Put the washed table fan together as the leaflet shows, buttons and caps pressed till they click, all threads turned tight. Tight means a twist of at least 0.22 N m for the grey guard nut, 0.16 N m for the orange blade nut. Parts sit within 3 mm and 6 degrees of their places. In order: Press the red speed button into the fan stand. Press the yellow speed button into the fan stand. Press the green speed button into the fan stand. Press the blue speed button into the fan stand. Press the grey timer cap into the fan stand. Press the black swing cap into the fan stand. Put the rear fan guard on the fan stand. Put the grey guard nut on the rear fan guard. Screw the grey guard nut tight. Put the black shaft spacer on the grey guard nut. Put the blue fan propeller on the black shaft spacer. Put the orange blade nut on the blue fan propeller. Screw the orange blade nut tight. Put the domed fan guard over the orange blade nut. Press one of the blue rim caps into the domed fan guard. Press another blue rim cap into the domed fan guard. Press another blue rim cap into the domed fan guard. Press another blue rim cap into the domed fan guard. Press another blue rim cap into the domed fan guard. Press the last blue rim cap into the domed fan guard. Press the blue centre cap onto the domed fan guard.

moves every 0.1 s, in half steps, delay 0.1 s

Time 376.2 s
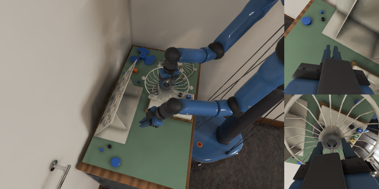C556 R539703400500600500593500535062e607668433 L501720346436576496494500600012e618687354

R500502500500394500500
R500502500500392500500
R500502500500392500500
R500500500500392500500
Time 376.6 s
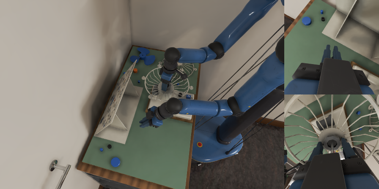C556 R538704400500600500528500596062e607668433 L501720346436576496494500600012e618687354

R500498502500394500500
R500498502500394500500
R502500500500392500500
R502500500500392500500
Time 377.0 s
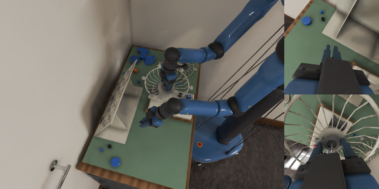C556 R539703400500600500449501586062e607668433 L501720346436576496494500600012e618687354

R500500500500394500500
R500498500500392500500
R500498500500392502500
R500500500500394502500
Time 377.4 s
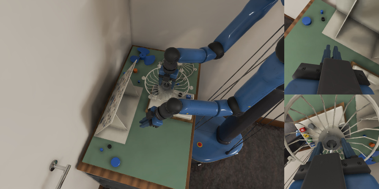C556 R539703400500600500405500530062e607668433 L501720346436576496494500600012e618687354

R500500500500394500500
R500500500500400500460
R500500500500438500460
R502500500500478500460
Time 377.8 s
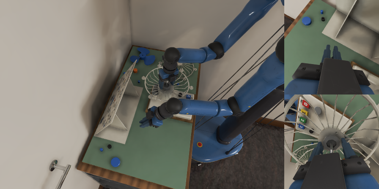C556 R538704400500600500411500455062e607668433 L501720346436576496494500600012e618687354

hold
R500498500500500500460
R500498500500502500490
R500498500500502502490
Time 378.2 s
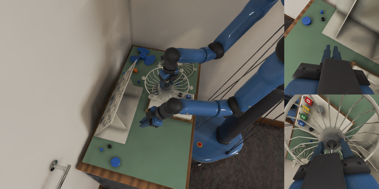C556 R539704400501600500411500454054e607668433 L501720346436576496494500600012e618687354

R500498500500500500490
R500498500500500500500
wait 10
R500496500
hold
hold
R500496500500546502500
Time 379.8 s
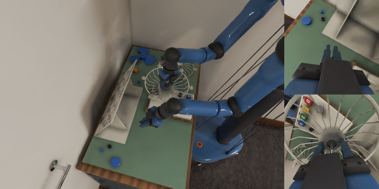C556 R539704400500600500411500454054e607668433 L501720346436576496494500600012e618687354

R500496500500592502500
R500496500500606500500
R500496500500606500500
R500496500500606502500
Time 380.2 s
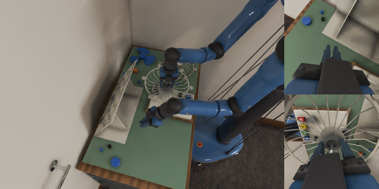C556 R539704400500600500401501517054e607668433 L501720346436576496494500600012e618687354

R500496500500608500500
R500496500500608500500
R500496500500608502500
R500496500500608500500
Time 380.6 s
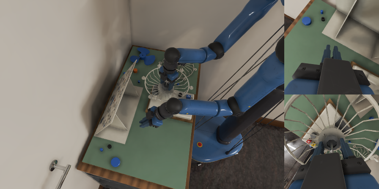C556 R539704400500600500445500584054e607668434 L501720346436576496494500600012e618687354

R500496500500608500500
R500496500502608500500
R500496500500606500500
R500498500500606500500
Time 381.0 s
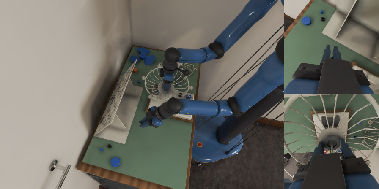C556 R539704400500600500524500597054e607668434 L501720346436576496494500600012e618687354

R500498500502608500500
R500498500502608500500
R500498500500608500500
R500498500500608500500
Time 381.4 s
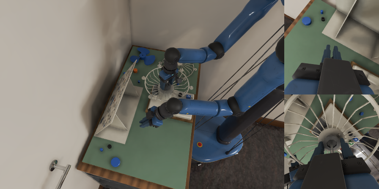C556 R539704400500600500588500548054e607669434 L501720346436576496494500600012e618687354

R500498500502608500500
R500498500500608500500
R500498500500608500500
R500498500500608500500
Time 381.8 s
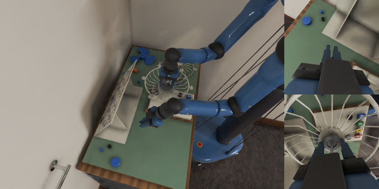C556 R539704400500600500595500468054e608669434 L501720346436576496494500600012e618687354

R500496500500598500510
R500496500500562500508
hold
hold
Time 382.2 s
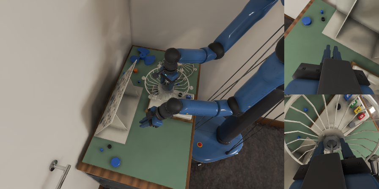C556 R539704400500600500561500421058e608669433 L501720346436576496494500600012e618687354

R500500500500492500500
R500500500500454500500
R502498500500414500500
R502498500500396500500
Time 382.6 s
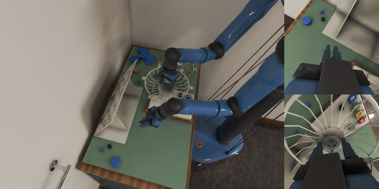C556 R538703400500600500584500446062e607668433 L501720346436576496494500600012e618687354

R502500500500392500500
R500498500500392500500
R500498500500392500500
R500500500500394500500
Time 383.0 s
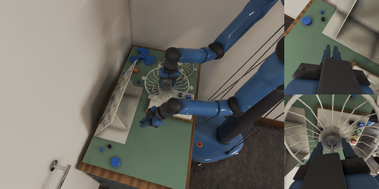C556 R539703400500600500597501526062e607668433 L501720346436576496494500600012e618687354

R500502500502394500500
R500502500502392500500
R500502500500392498500
R502500502500394498500
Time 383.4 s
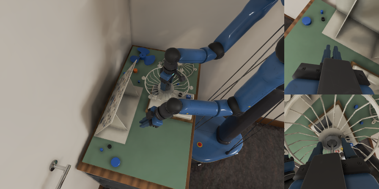C556 R539704400500600500556500583062e607668433 L501720346436576496494500600012e618687354

R502500500500394500500
R500500500500392500500
R500500500500392500500
R500498500500392500500
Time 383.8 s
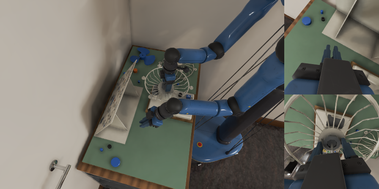C556 R539704400500600500467500595062e607668433 L501720346436576496494500600012e618687354

R500498500500392500500
R500498500500394500500
R500500500500394500500
R500500500500392500500
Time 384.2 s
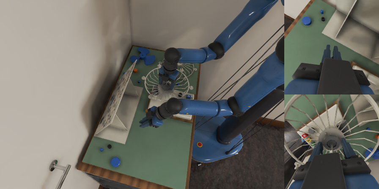C556 R539704400500600500409500541062e607668433 L501720346436576496494500600012e618687354

R502500500500392500500
R502500500500392500500
R500500500500400500460
R500498500500440500460
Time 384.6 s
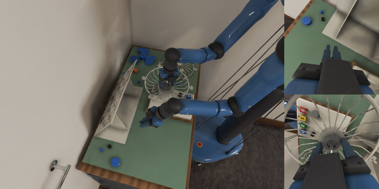C556 R539704400500600500407500462062e607668433 L501720346436576496494500600012e618687354

R500498500500480500460
hold
hold
R498500500500500502490
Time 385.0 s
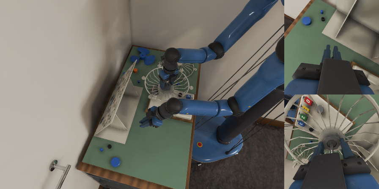C556 R539704400501600500411501454055e607668433 L501720346436576496494500600012e618687354

R500500500500508502490
R500500500500546500490
R500500500498586500500
R500500500500604502500
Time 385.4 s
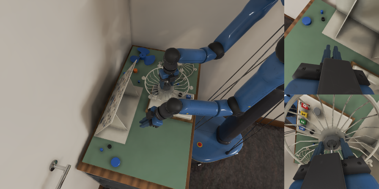C556 R539704400500600500403501477054e607668433 L501720346436576496494500600012e618687354

R500500500500606502500
R500500500500606502500
R500500500500608502500
R500500500500608502500
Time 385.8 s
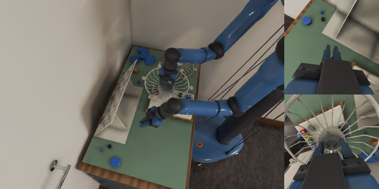C556 R539704400500600500423500563054e607668433 L501720346436576496494500600012e618687354

R500500500500608502500
R500500500500608500500
R500500500500608500500
R500500500502608500500
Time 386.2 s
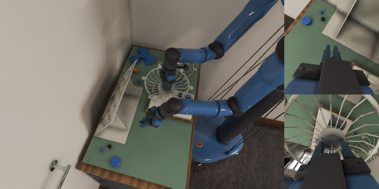C556 R539704400500600500494500600054e607668434 L501720346436576496494500600012e618687354

R500500500502606500500
R500500500500606500500
R500500500502608500500
R500500500502608500500
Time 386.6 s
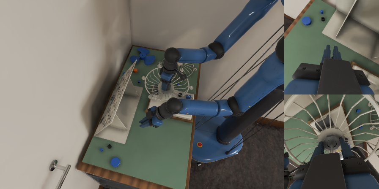C556 R539704400500600500561500579054e607669434 L501720346436576496494500600012e618687354

R500500500500608500500
R500500498500608500500
R500500498500608500500
R500500498500608500500
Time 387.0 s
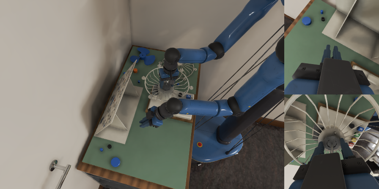C556 R539704400500600500600500509054e608669434 L501720346436576496494500600012e618687354

R500500498500606500500
R500500498500606500500
R500500498500600500500
R500500498500562500500
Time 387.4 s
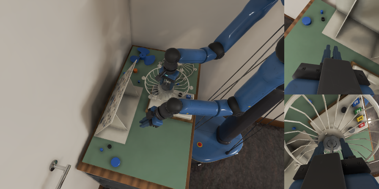C556 R539704400500600500568500427054e608669433 L501720346436576496494500600012e618687354

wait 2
R498500498500500500500
hold
R500500500
hold
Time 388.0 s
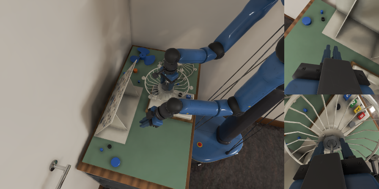C556 R539704400500600500561500421054e607668433 L501719346436576496494500600012e618687354

hold
hold
R500500498500500500510
R500500498500500500508
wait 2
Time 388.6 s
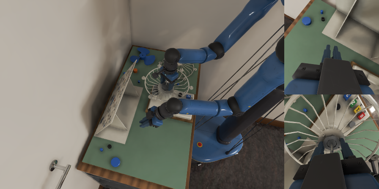C556 R539704400500600500561500421054e607668433 L501720346436576496494500600012e618687354

hold
hold
R500498502500496500500
R500498502500462500500
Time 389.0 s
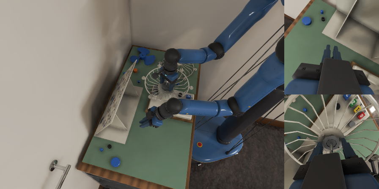C556 R539704400500600500562500421062e607668433 L501720346436576496494500600012e618687354

R500498500498420500500
R500498500498398500500
R500498500500394500500
R500498500500392500500
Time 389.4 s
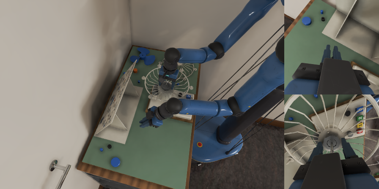C556 R539704400500600500596500470062e607669434 L501720346436576496494500600012e618687354

R500498500500392500500
R500500502500394500500
R500500500500392500500
R502502500500392500500
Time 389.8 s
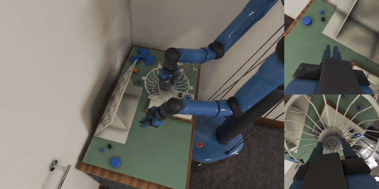C556 R539704400500600500587500550062e607668434 L501720346436576496494500600012e618687354

R502502500500392500500
R500502500500394500500
R500500500500394500500
R500498500500392500500
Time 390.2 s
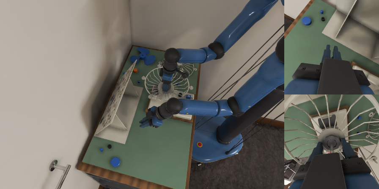C556 R539704400500600500522500597062e607669434 L501720346436576496494500600012e618687354

R500498500500392500500
R500500500500394500500
R500500500500394500500
R500500500500392500500
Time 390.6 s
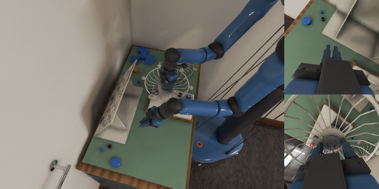C556 R539704400500600500444500583062e607668434 L501720346436576496494500600012e618687354

R500498500500392500500
R502498500500392500500
R502500500500392502500
R500500500500394502500
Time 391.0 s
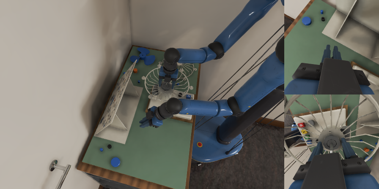C556 R539704400500600500401500515062e607668433 L501720346436576496494500600012e618687354

R500500500500396500460
R500500500500430500460
R500500502500472500460
R500498500500494500460
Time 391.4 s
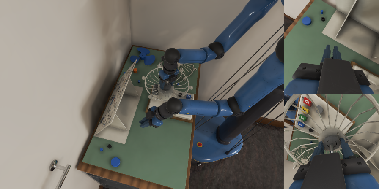C556 R539704400500600500411500454055e608669434 L501720346436576496494500600012e618687354

R500498500500504500490
R500498500500538500490
R500500500500578500490
R500500500500598500500
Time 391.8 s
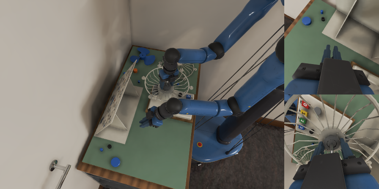C556 R539704400500600500404500472054e608669434 L501720346436576496494500600012e618687354

R500500500500602500500
R500500500500604500500
R500500500500604500500
R500500500500604500500
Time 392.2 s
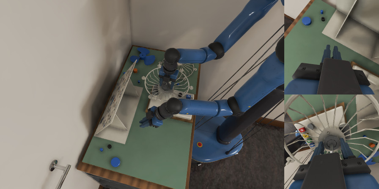C556 R539704400500600500418500557054e608669434 L501720346436576496494500600012e618687354

R500500500500604500500
R500500500500604500500
R500500500500604500500
R500500500500604500500
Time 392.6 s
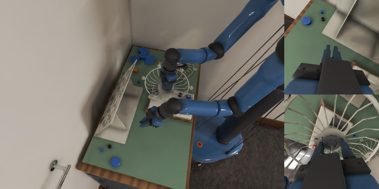C556 R539705400500600500483500599054e608669434 L501720346436576496494500600012e618687354

R500500500500604500500
R500500500500604500500
R500500500500604500500
R500500500500604500500
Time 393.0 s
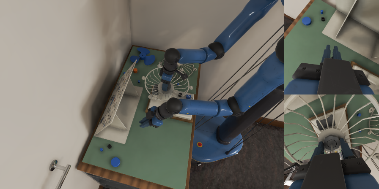C556 R539705400500600500559500581054e608669434 L501720346436576496494500600012e618687354

R500500500500604500500
R500500500500604500500
R500500500500604500500
R500500500500600500500
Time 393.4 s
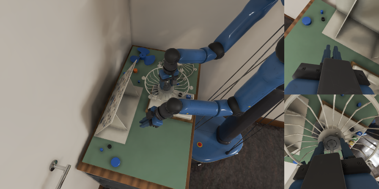C556 R539705400500600500599500514054e608669434 L501720346436576496494500600012e618687354

R500500500500594500500
R500500498500590500500
R500498498500584500500
R500498500500578500500
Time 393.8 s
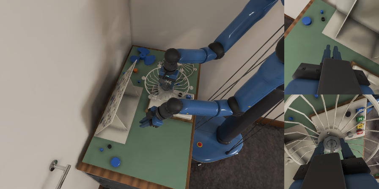C556 R539705400500600500590500455054e608669434 L501720346436576496494500600012e618687354

R500498500500576500500
R500498500500554500500
R500500500500526500500
R502500502500508500500
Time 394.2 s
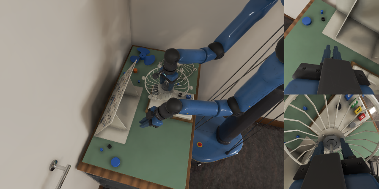C556 R538705400500600500563500422055e607669433 L501720346436576496494500600012e618687354

hold
R502500502500504500510
R502500502500504500508
hold
hold
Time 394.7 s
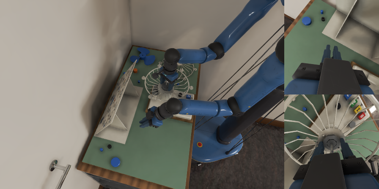C556 R539705400500600500562500422054e608669434 L501720346436576496494500600012e618687354

hold
hold
hold
hold
hold
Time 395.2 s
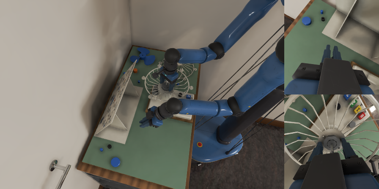C556 R539705400500600500561500421062e608669434 L501720346436576496494500600012e618687354

hold
R500480500497500506500 L478500482500498500522
R500460500493500515500 L450500463500494500500
R500442500490500523500 L424500445500488502500
R498428502487498529500 L409500430500484502500
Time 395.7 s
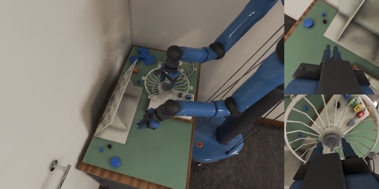C556 R539699400492600496561502421062e611671435 L494720341436576494491500600022e608685352

R494430517487486527500 L402498425500482500500
R487444537490472523500 L407498429498482500500
R481470572498456516500 L428498443498488502500
R476494603505444512500 L452498462500494502500
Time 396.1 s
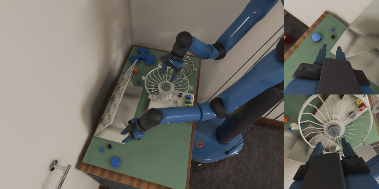C556 R537685406474595485572508431062e613674441 L473720325436576486478500598034e588678347

R475512617515432511500 L476498482500496500500
R477524617523422510500
R481532600529412505500
R486534586533406505500
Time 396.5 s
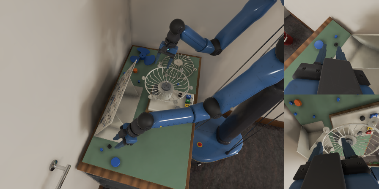C556 R531689431477596483596520480062e612675452 L468720322436576485476500597034e584676346

R489534577534402503500
R491534573534402499500
R488534580530402495500
R486532588527400489500
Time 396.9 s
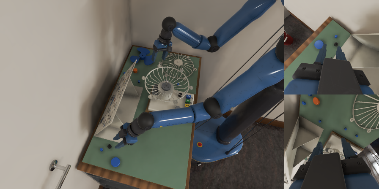C556 R529697448485599493582516555062e609673456 L469720321436576485476500597034e584676346

R483528598521404486500
R478524607513412485500
R479516592507432489500
R484508566501456494500
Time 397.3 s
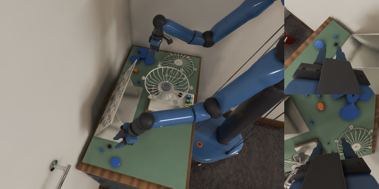C556 R525702468497600499535502594062e603669462 L469720321436576485476500597034e584676346

R491502535500478496500
R497498512
hold
hold
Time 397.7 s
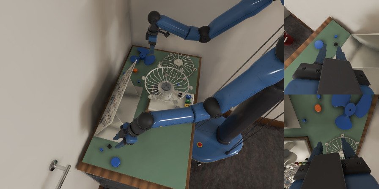C556 R523704477500600499514501599062e599666466 L469720322436576484476500597034e584676346

hold
hold
hold
R500502498
